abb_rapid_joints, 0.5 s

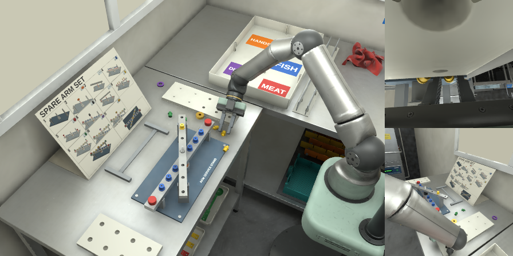R joints 32 53 11 93 38 73 35, 528 -50 9, -11 81 -57, -99 -13 0, 25. Torso joints 484. Camera 168 891 1089, 32 -60 -73, -88 -48 0
MoveAbsJ [32.1,52.8,11.0,92.6,38.3,73.1,34.9], vmax, fine, tool0;
g_MoveTo 25.2;
Set_torso [484.1];

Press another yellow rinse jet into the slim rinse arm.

MoveAbsJ [31.8,51.9,10.8,92.8,38.1,73.2,35.6], vmax, fine, tool0;
g_MoveTo 0.2;
